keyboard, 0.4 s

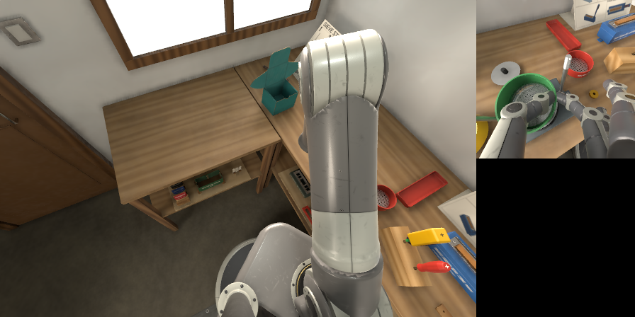R 444 752 367, 71 70 -4, -7 2 -100, 0, tips 0 -11 175, 30 96 176, 0 8 177, -30 94 176. Base. Camera 875, 0 88 48, 100 0 0

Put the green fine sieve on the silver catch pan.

> a1 f5 s2 k1 e1
